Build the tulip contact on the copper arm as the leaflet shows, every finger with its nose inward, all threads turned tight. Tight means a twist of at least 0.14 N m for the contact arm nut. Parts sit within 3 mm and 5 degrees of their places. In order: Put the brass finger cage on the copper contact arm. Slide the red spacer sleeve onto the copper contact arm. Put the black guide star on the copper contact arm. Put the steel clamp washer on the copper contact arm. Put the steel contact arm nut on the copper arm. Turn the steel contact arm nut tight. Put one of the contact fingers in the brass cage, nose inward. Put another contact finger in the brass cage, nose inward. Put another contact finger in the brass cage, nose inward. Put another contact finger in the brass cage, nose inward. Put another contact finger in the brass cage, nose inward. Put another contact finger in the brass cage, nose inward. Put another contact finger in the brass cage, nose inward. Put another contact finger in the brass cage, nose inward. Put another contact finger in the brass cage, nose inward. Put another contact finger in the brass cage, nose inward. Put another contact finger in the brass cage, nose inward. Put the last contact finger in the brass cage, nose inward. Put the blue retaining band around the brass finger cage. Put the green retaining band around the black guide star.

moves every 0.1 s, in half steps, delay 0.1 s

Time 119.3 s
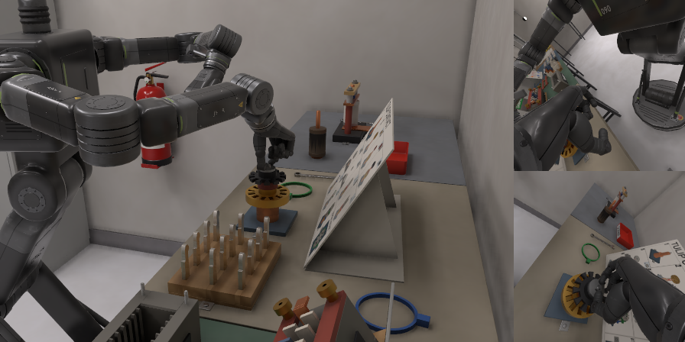C521 R505597512500600499542501591006t517532606i518562608m506543568r490540561l478539555e440552437 L460581557500600500555500583029t516484607i516422608m506457574r490460566l479461559e446543645

R495498504501398498500i501495500
R495498504500418500500t501504500i501495500
R497498501500494500500t501499499i500499499e506492506
R498498499498566499500t501503497i500497497m500500499r500500499l501500499
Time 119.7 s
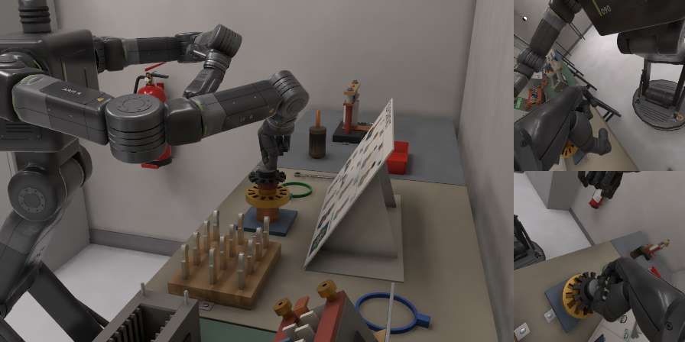C521 R505597513500600500477500597002t517534607i519559609m506544574r490540565l478539559e448554451 L460581557500600500555500583029t516484607i516422608m506457574r490460566l479461559e446543645

R496498495498596499500t500507496i500495497m500500497r500500497l501500497
R496496495501598498500t501506497i501496498
R497498498501592498500t501506497i501495498m500500497r500500497l501500497
R498498499500584500500t501506497i501494497m500500497r500500497
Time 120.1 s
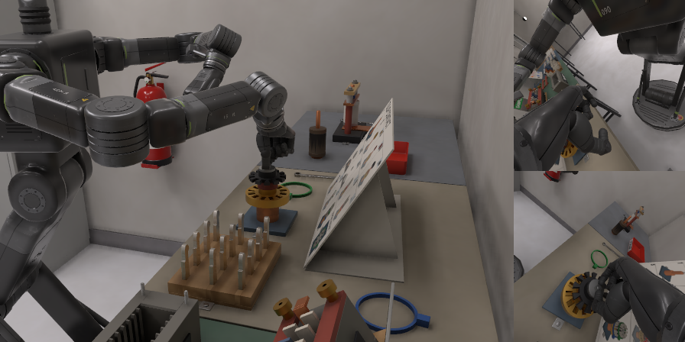C521 R505597512500600499533501594002t517534606i518559608m506544572r490540563l479539557e441552439 L460581557500600500555500583029t516484607i516422608m506457574r490460566l479461559e446543645

R496498499500584500500m500500497l500500498e490498486
R496498499500586500500t501508497i501492497m500500497r500500497l500500498e495516497
R496498499501592498500m500500497l500500498
R496500499498598499500m500500497r500501497l500501498
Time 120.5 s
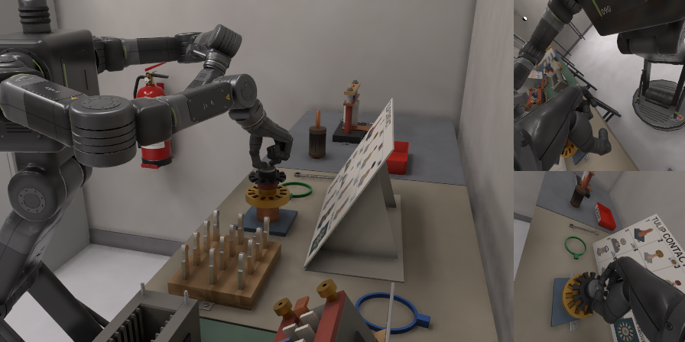C521 R505597512499600500582501557002t517534606i518558608m506544568r491540560l479539554e438551435 L460581557500600500555500583029t516484607i516422608m506457574r490460566l479461559e446543645

R496500499498604499500
R496500502498606499500i501492495m500500497l500501499e542502568
R496500502498600499500t501506497i501495497m500500499
R499500502498572499500t500502499i500498499m500500501
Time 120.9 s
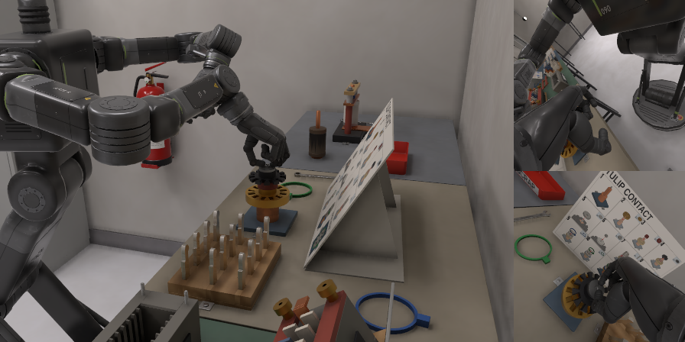C521 R504597511500600500599501487002t517534606i518558608m506544564r491541557l479540552e444552443 L460581557500600500555500583029t516484607i516422608m506457574r490460566l479461559e446543645

R499500502498542499500t500499500i500501500r500500501l500499501
R499498502497520501500t501499500i500502500
R498498499t501498500i500503500
Rt501497500
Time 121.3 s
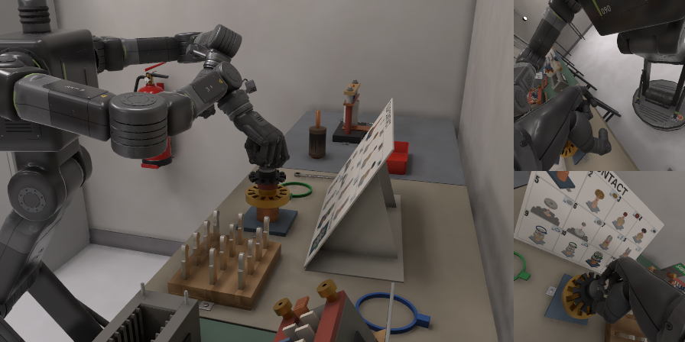C521 R504597512500600500588500453003t516533606i518559608m506544565r491541558l478540553e448553452 L460581557500600500555500583029t516484607i516422608m506457574r490460566l479461559e446543645

hold
hold
R498498499500492500500t500501500i499501500m500500503r500500502l501500502
R500498500500456500500m500500506r499500504l500500502
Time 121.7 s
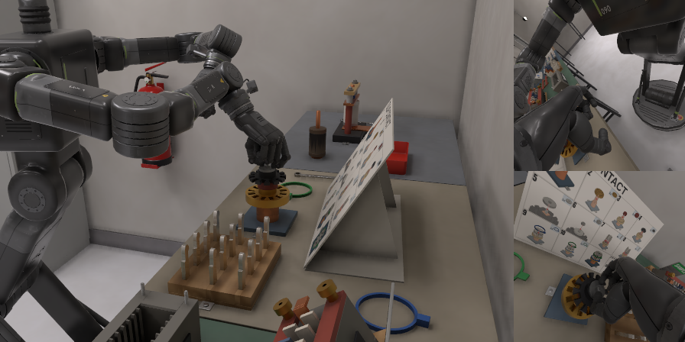C521 R504597512500600499588500452007t517530606i518561608m506544565r491541558l478540553e448553452 L460581557500600500555500583029t516484607i516422608m506457574r490460566l479461559e446543645

R500498500500416500500m500500506r500499503l500500504e469488434
R499498497501394498500m500500504r500500502
R499498497503390499500r500500502
R500498500503398499500m500500501l500500502e470490454
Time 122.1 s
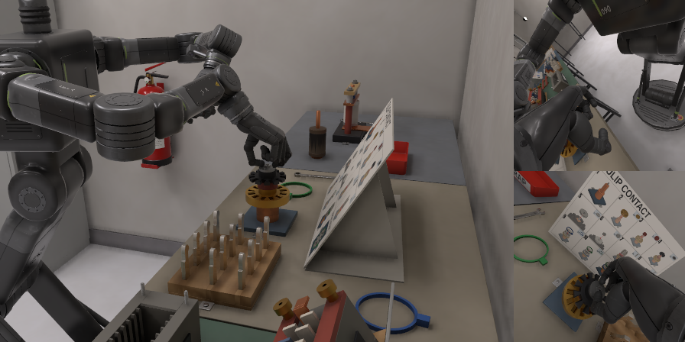C521 R504597512500600499600500501007t517531606i518562608m506544572r490540562l478540557e443552441 L460581557500600500555500583029t516484607i516422608m506457574r490460566l479461559e446543645

R501498503501408498500r500500502
R501498503501414498500
R499498502503414499500i500500499l501500500
R499498502500416500500
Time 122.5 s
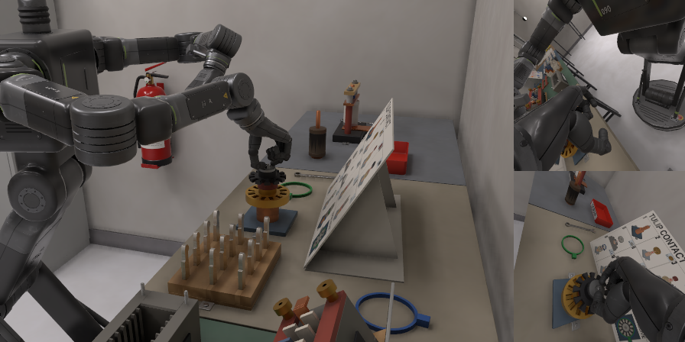C521 R505597512500600499576501565006t517532606i518562608m507544572r490541564l478539558e438551435 L460581557500600500555500583029t516484607i516422608m506457574r490460566l479461559e446543645

R499496502500412500500
R498498503500406500500m500500501r500500501l500500501
R498498503501402498500
R495500504501396498500m500500502r500500502e545500584
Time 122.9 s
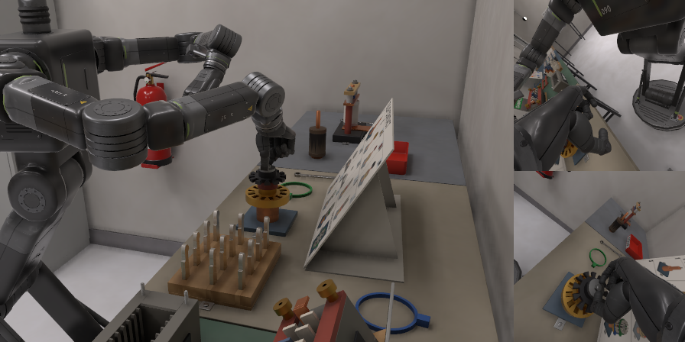C521 R505597512500600499522501598007t517532606i518562607m507544573r490541565l479539559e442554441 L460581557500600500555500583029t516484607i516422608m506457574r490460566l479461559e446543645

R495500504501418498500t500505500i500496500
R496498502501460498500i500496501
R497498501500490500500t500501500i500496500
Rt500498500i500495500
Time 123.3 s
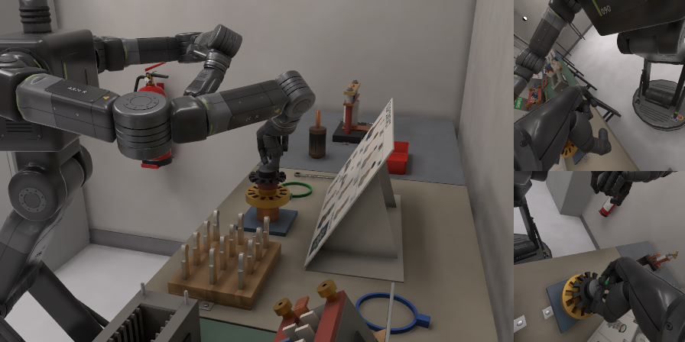C521 R505598513500600501468499595003t517534607i518560608m507543574r490541566l479539559e449554454 L461581557500600500555500583029t516484607i516422608m506457574r490460566l479461559e446543645

Rt500499500i500499500
R498500499498500499500t502510495i502492495m500500498r500500498l500500499
Rt503519490i504485490m500500497r500500497l500500497
Rt503523486i504481486m500500497l501500497
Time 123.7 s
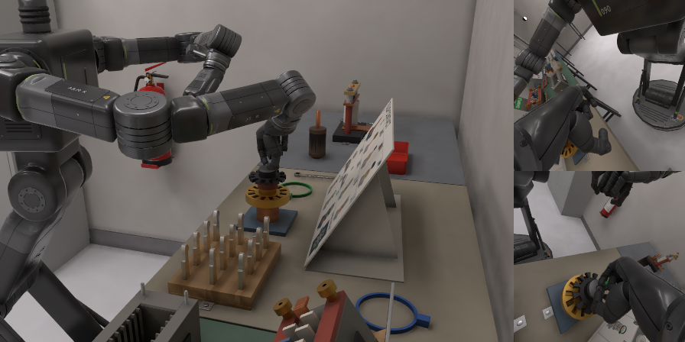C521 R505598513500600501467499594002t517533606i519557607m507543574r490541566l479540559e449554454 L460581557500600500555500583029t516484607i516422608m506457574r490460566l479461559e446543645

R499500497500526500500t503522486m500500497r500500497
R499502497498564499500t503523485i505479485m500500497r499500497l501501498e471500438
R499502497498590499500m500500497l500500498
R499504494500598500500m500500497r500500497l500500498
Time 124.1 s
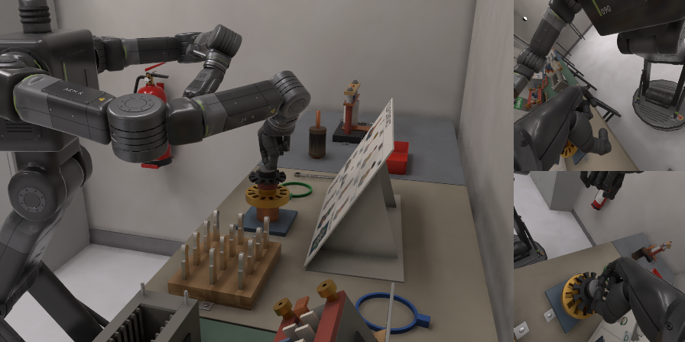C521 R505598513500600500487500599001t518534606i519557607m507544570r490541562l479540556e446554448 L460581557500600500555500583029t516484607i516422608m506457574r490460566l479461559e446543645

R498504496502596501500
R498506496500590500500m500500497r500501497l500501498
R497506498500588500500
R497508498500586500500m500500497r500501498l500501498e489522491
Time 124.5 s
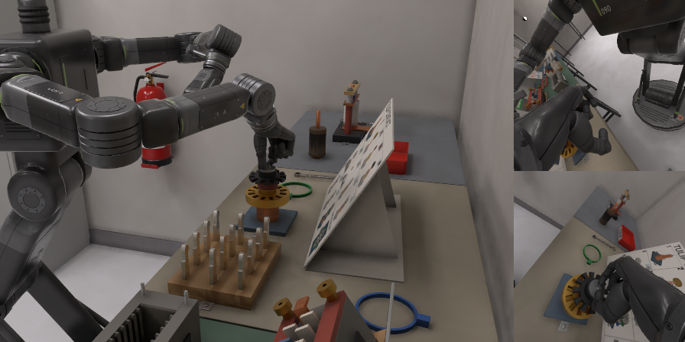C521 R505598512500600499553501585001t517534606i519557608m507544566r490541559l479540553e439551436 L460581557500600500555500583029t516484607i516422608m506457574r490460566l479461559e446543645

R497508498500582500500e498538506
R497508498500568500500
R498508499500548500500m500501499r499501499l500501499
R498508499500538500500
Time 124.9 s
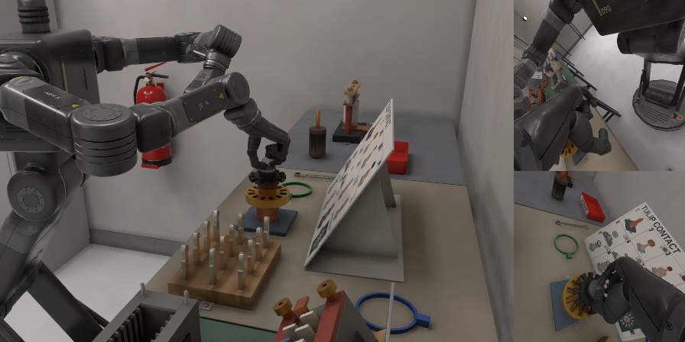C521 R505598512500600500590500544001t516534606i519558608m507544564r490541557l478541552e438555436 L460581557500600500555500583029t516484607i516422608m506457574r490460566l479461559e446544645

R498508499499536502500
R498508499499536502500
R498508499499536502500
R498508499499536502500
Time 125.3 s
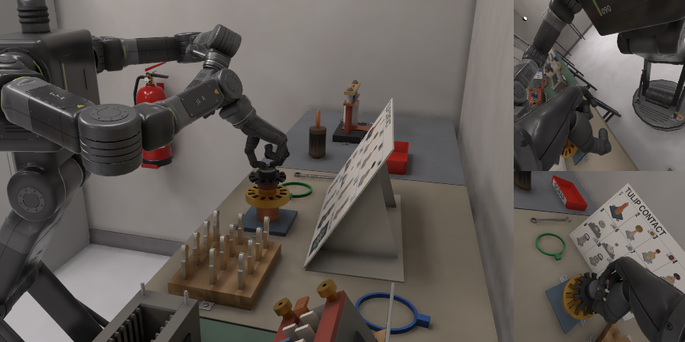C521 R504598512501600500598499520002t516534606i519558608m507545563r490542556l478542551e440556438 L460581557500600500555500583029t516484607i516422608m506457574r490460566l479461559e446543645

R498508499499538502500
R498508499499538502500
R498508499499532502500
R498508499500520500500
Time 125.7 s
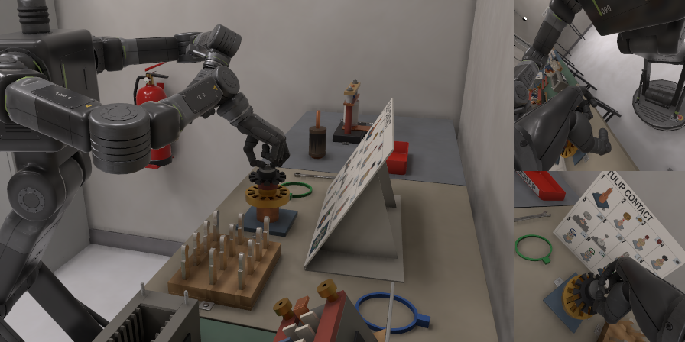C521 R504598512500600500600500494002t514534607i519558608m507545563r490542556l478542551e443557443 L460581557500600500555500583029t516484607i516422608m506457574r490460566l479461559e446543645

R498508499500510500500t505517490i503484490
R499502497499504502500t502505498i501495498e502496501
R498498499t500499500i499500500e503490502
R498498499t500498500i499502500
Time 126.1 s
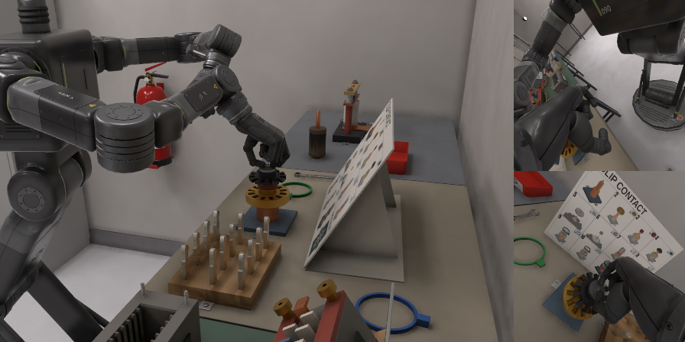C521 R504597512500600500599500486002t514534607i519558608m507545563r490542556l478542551e444556444 L460581557500600500555500583029t516484607i516422608m506457574r490460566l479461559e446543645

Rt500498500i500503500
Rt500497500i500503500
Ri500503500
R497498501500492500500t500499500
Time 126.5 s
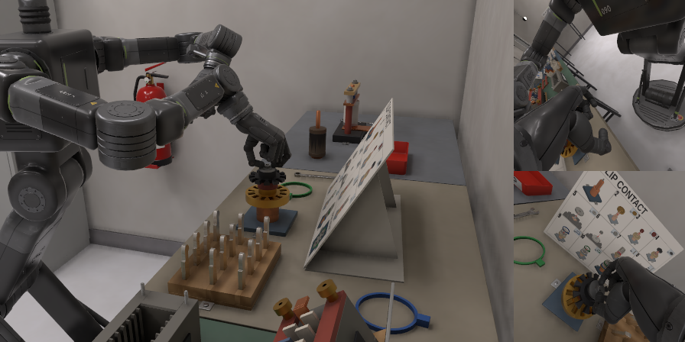C521 R504597512500600499599500485006t514531607i518560608m507545563r490542556l478542551e444556444 L460581557500600500555500583029t516484607i516422608m506457574r490460566l479461559e446543645

R499498502500462500500t501501500m500500501r500500501l500500501
R500500500500438500500t504504500i500496500m499499511r500498510l501497509
R499500497501454498500t504505500i500495500
Rt502501499i500495500m500500508
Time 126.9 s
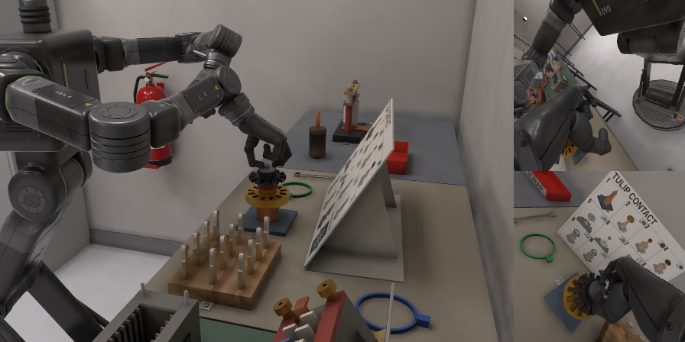C521 R505598512500600499600500510006t515531607i518561608m506544566r490541559l478541554e442556440 L460581557500600500555500583029t516484607i516422608m506457574r490460566l479461559e446543645

Rt501499499i501495500
Rt501504498i501496498
Rt502514493i503489493m500500498r500500497l500500498
Rt503522487i504483487m500500497l501500497
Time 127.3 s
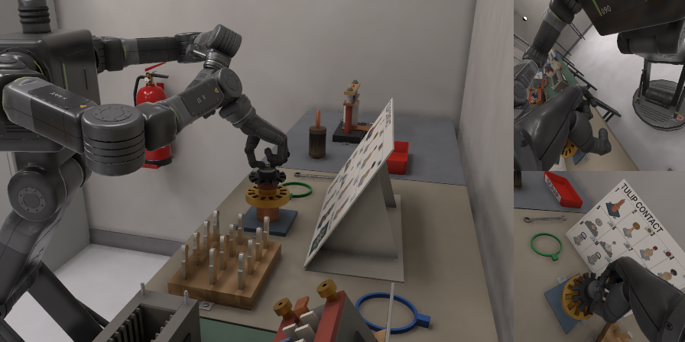C521 R505598512500600500599500517003t517532606i519556608m506544574r490540566l479539560e441556439 L460581557500600500555500583029t516484607i516422608m506457574r490460566l479461559e446543645

Rt503523486i502481486m500500497r500500497
R497500501500502500500t503524485i500480485m500500497r500500497l501501497
R498504496500516500500m500500497
R498508496499528502500i505479484m500500497r500500497l500500498
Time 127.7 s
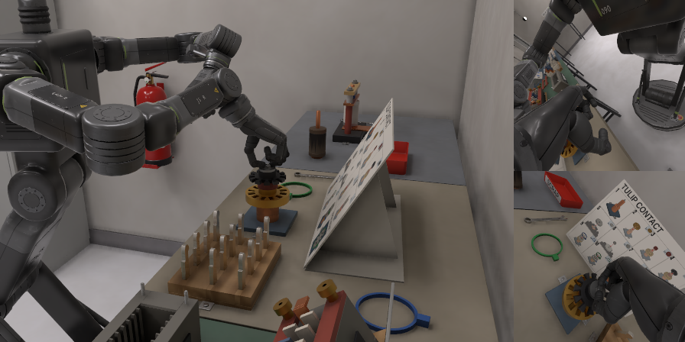C521 R504597512501600500599500517002t515534607i519557608m506544570r490540562l479539556e441556439 L460581557500600500555500583029t516484607i516422608m506457574r490460566l479461559e446543645

R498508496499534502500m500500497r500501497l500500498
R498508496499534502500
R497508493499534502500m500500497r500501497l500501498e514500523
R497508493499536502500e514498523
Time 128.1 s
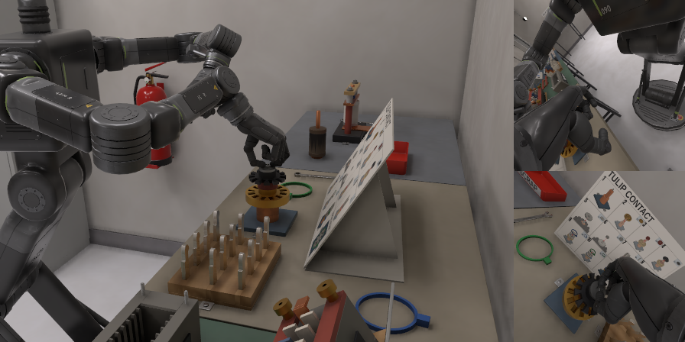C521 R504597513500600500600500496002t513534607i519557608m506544567r490541559l479540554e443557443 L460581557500600500555500583029t516484607i516422608m506457574r490460566l479461559e446543645

R497510493499538502500
R495510492499534502500t510523484m500501498r500501499l500501499
R495510492500522500500
R495508492t508517490i503483490
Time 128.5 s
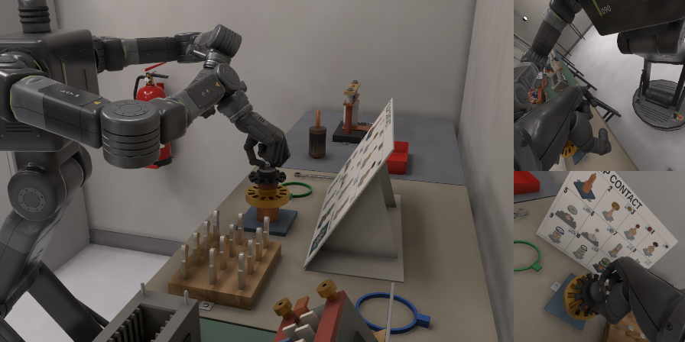C521 R504597513500600500596500473002t511534607i519557608m506544564r490542557l478541552e446556448 L460581557500600500555500583029t516484607i516422608m506457574r490460566l479461559e446543645

R495502492499504502500t503505498i501495498m500499501l500499500
R495498492t500499500i500501500r500499500l500499501
Rt500498500
Rt499497500i499502500
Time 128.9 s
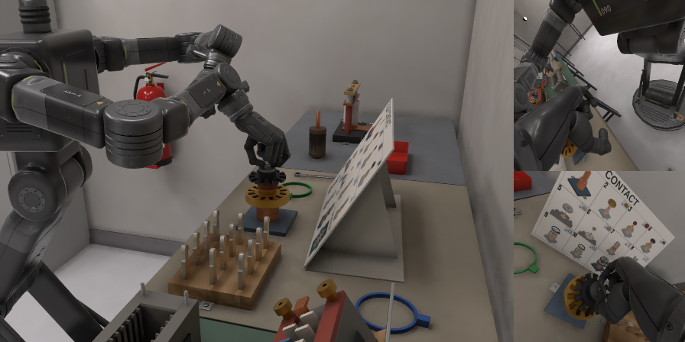C521 R504597512500600500595500469002t511534607i519558609m507544564r490542557l478541552e446556448 L460581557500600500555500583029t516484607i516422608m506457574r490460566l479461559e446543645

Ri499503500
R498498499t500498500i499503500
Rt501500500i500503500
hold
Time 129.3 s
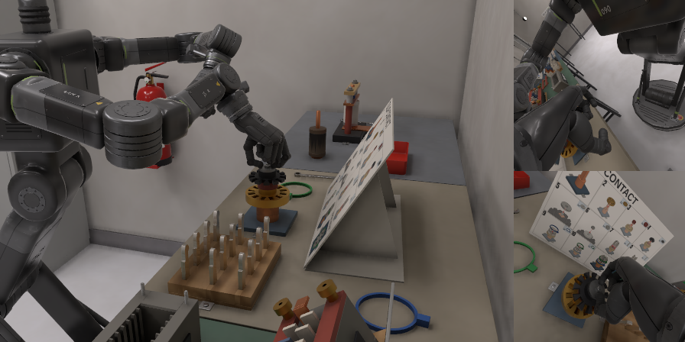C521 R504597512500600500595500469006t511531607i518561608m507544564r490541557l478541552e446556448 L460581557500600500555500583029t516484607i516422608m506457574r490460566l479461559e446543645

hold
hold
R498492499t501497500i499505500m500500502r500500502l501500501
R498474499t502491499i498512499m500500506r500499504l501498503
R498452499t503487501i498514499m500500506l501498503
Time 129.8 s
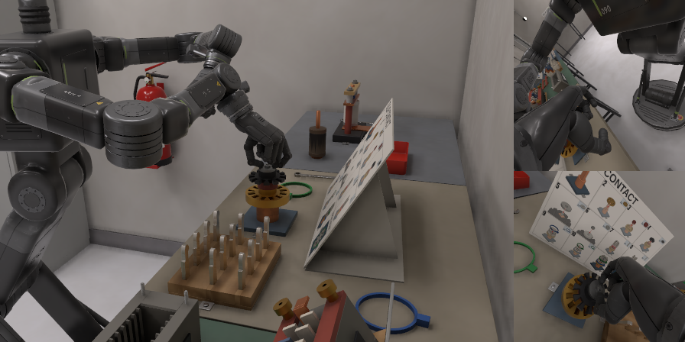C521 R504597512500600500595500469008t512530607i518564608m507544565r490541557l478541553e446556448 L460581557500600500555500583029t516484607i516422608m506457574r490460566l479461559e446543645

R497440501t502486505i498515505m500500506r500500506l501499504
R497440501t499485512i498515514m500500504r500500504l500500503
R497462501t500485515i499514516m500500503r500501503l500501503
Rt503482511i500515510r500500502l500500502
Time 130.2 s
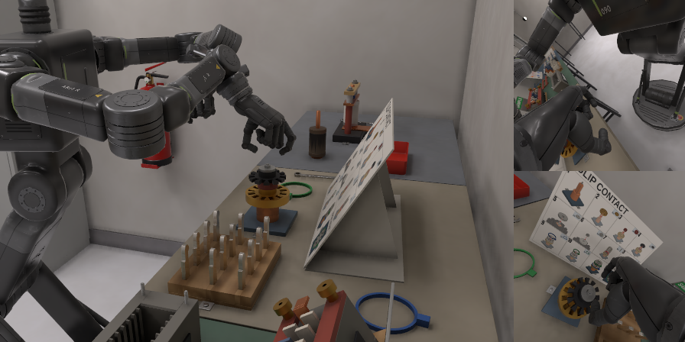C521 R504586512500600500595500469035t514513613i515584615m507543572r490540564l479539557e447551449 L460581557500600500555500583029t516484607i516422608m506457574r490460566l479461559e446543645

Rt504483505i500514503
Rt502487500i500511499
Rt499493499
hold
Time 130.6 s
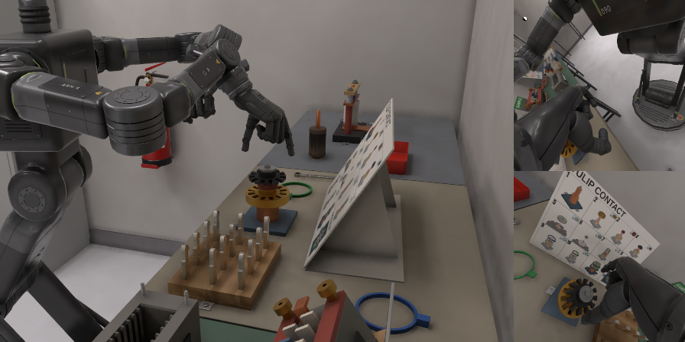C521 R504585512500600500595500469067t517491624i515604624m506543574r490540566l478539559e447551449 L460581557500600500555500583029t516484607i516422608m506457574r490460566l479461559e446543645

hold
Rt500499500
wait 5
R494500487500484500500t499503501i500499501e490496479 L497476519500494500500
R491504477500470500500t499509502i500493502e476498453 L497452546500490500500
